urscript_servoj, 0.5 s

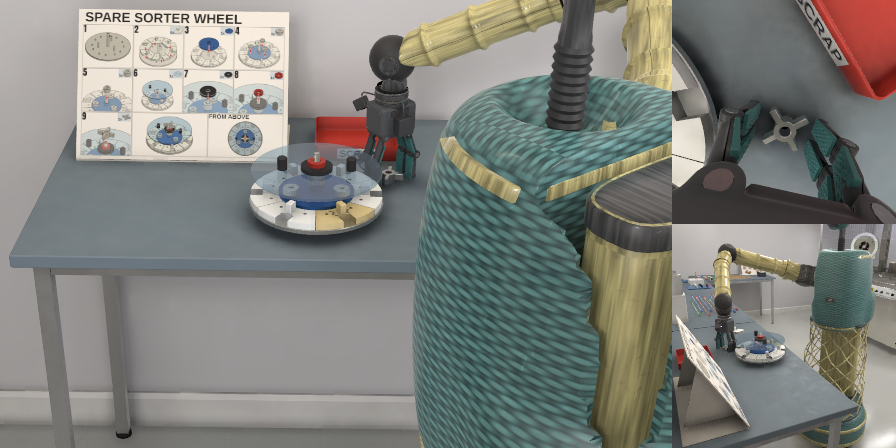R joints 117 49 44 100 -75 -65 -137, 756 -351 21, -1 -1 -100, -6 -100 1, 68. Torso joints 617. Base. Camera -723 932 958, 69 -54 -47, -61 -79 2
servoj([2.0445, 0.8622, 0.7731, 1.7375, -1.3173, -1.1280, -2.3880])
rq_move(101)
set_torso([0.617])
set_base([0.000, 0.000, 0.0000])

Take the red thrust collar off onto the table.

servoj([2.1303, 0.8766, 0.8011, 1.7434, -1.2625, -1.2224, -2.3145])
set_base([0.000, 0.000, -0.0004])
